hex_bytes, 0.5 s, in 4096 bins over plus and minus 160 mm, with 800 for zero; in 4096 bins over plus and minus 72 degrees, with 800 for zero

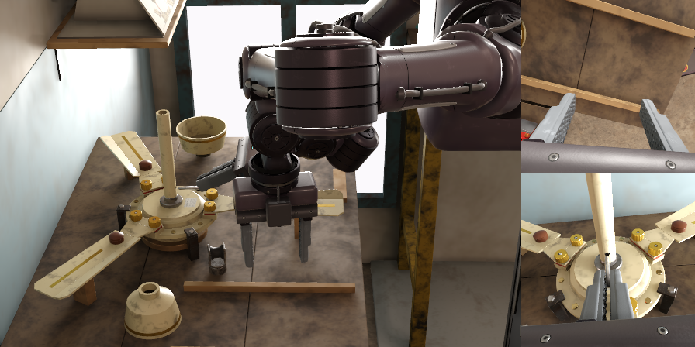R -119 756 1271, -90 44 5, 5 0 100, 4. L 0 718 1000, 0 100 1, 99 0 12, 67. Base. Camera 861, -2 50 86, 100 3 0

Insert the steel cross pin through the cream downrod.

8367FF865800800800FFF800800800800800800637800800800
